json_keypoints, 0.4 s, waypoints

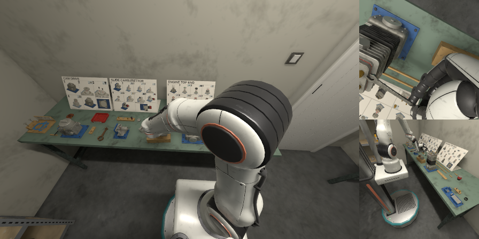R 558 242 1032, 97 -16 -16, -15 7 -99, 0, tips 19 59 175, 34 74 177, 6 74 176, -15 61 79, -31 60 72. Base. Head 3 49. Camera 18 162 1632, 65 3 -76, 5 -100 0
{"arm": {"points": [441.3, 261.6, 1051.1, 559.6, 241.2, 1041.9, 556.6, 242.5, 1022.2], "thumb": [19.4, 58.9, 174.9], "index": [34.1, 73.8, 177.1], "middle": [6.0, 73.6, 176.5], "ring": [-14.9, 61.5, 79.1], "little": [-31.1, 59.6, 72.2]}, "base": [0.0, 0.0, 0.000], "head": [0.054, 0.863]}

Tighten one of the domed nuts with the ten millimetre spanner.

{"arm": {"points": [441.6, 261.1, 1051.2, 559.9, 240.8, 1042.0, 556.9, 242.1, 1022.2], "thumb": [21.4, 74.3, 170.1], "index": [32.1, 67.8, 174.8], "middle": [7.9, 63.6, 171.5], "ring": [-15.0, 61.5, 79.0], "little": [-30.7, 59.6, 72.2]}, "base": [0.0, -0.1, -0.001], "head": [0.056, 0.864]}
